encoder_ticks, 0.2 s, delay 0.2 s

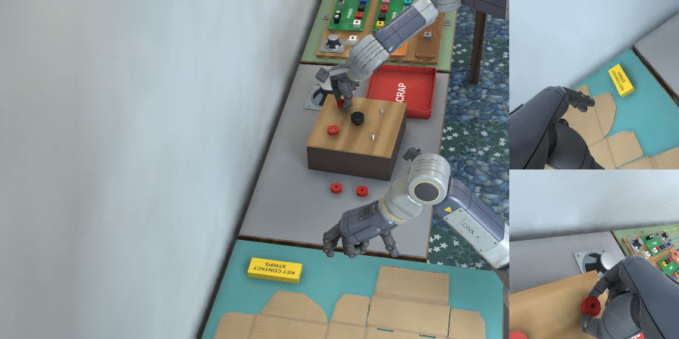R joints 21 88 -93 75 55 -102 111, 586 -169 100, 0 0 -100, 51 -86 0, 11, tips 14 29 124, 16 65 125, 6 44 68, -10 40 60, -21 40 54. L joints 61 56 -43 102 47 -98 8, 501 358 163, 0 0 -100, -100 0 0, 96, tips 15 12 123, 23 -106 124, 6 -106 125, -10 -40 66, -21 -39 60. Torso joints 511. Base. Camera 424 1342 1288, 19 -71 -67, -98 -17 -10
2283,3053,994,2901,2670,893,3308,11,14,29,124,16,65,125,6,44,68,-10,40,60,-21,40,54,2737,2685,1555,3207,2581,931,2135,96,15,12,123,23,-106,124,6,-106,125,-10,-40,66,-21,-39,60,511,0,0,2048

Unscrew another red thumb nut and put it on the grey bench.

2397,3066,982,3036,2643,1064,3093,0,17,42,120,17,52,121,6,45,63,-10,41,57,-21,41,51,2736,2686,1556,3207,2582,930,2136,96,15,12,123,23,-106,124,6,-106,125,-10,-40,67,-22,-39,60,511,0,0,2048
